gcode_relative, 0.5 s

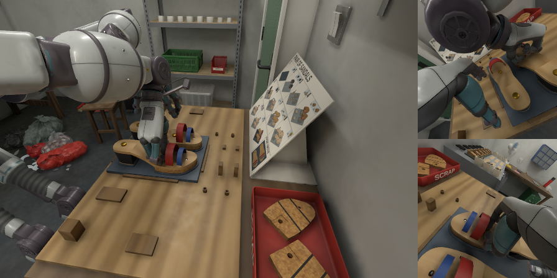R 721 21 49, 9 0 -100, 4 -100 0, 1, tips 22 41 132, 27 71 134, 9 56 79. L 636 196 106, 1 0 -100, -100 -1 -1, 119, tips 22 14 152, 30 -130 154, 6 -130 154. Base. Camera 949 -414 463, -15 79 -59, 98 19 0

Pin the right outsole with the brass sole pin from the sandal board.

T1 G91 G1 X-8.7 Y-0.1 Z26.0 A0.1 B-0.6 C0.5 S4.6
T1 M100 (thumb) -3.3 -20.8 7.7
T1 M100 (index) -3.0 17.9 7.7
T2 G91 G1 X-4.8 Y43.0 Z36.6 A-0.2 B0.0 C-20.8 S119.0
